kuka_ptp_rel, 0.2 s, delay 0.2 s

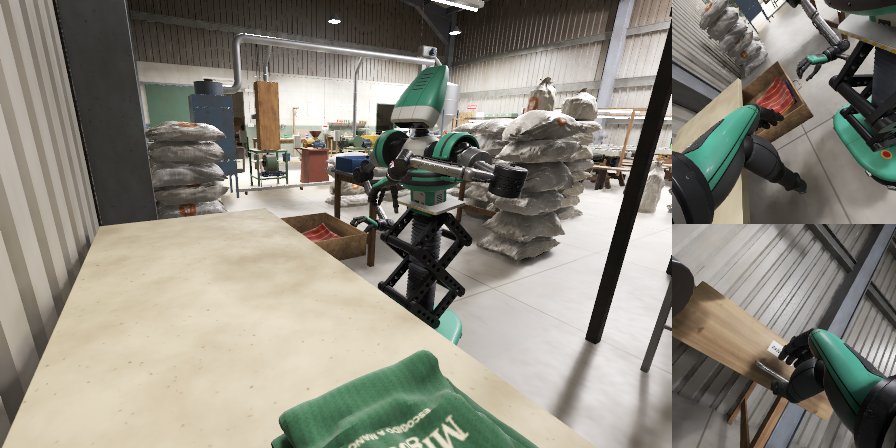R joints 5 63 -96 105 80 105 -43, 215 -260 729, 89 0 -46, 46 0 89, 34, tips 15 22 125, 21 71 126, 4 71 125, -13 72 122, -28 74 109. L joints 65 74 -54 132 111 -69 -37, 334 137 962, -5 -3 -100, 1 100 -3, 96, tips 15 12 123, 21 -106 124, 4 -106 125, -13 -107 122, -28 -104 102. Torso joints 230. Base. Camera 1115 1126 1268, -47 -83 -29, -87 49 1

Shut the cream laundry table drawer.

R: PTP_REL {A1 0.76, A2 -0.86, A3 0.87, A4 -1.37, A5 0.91, A6 -1.32, A7 0.77}
R: GRIP(34.2)
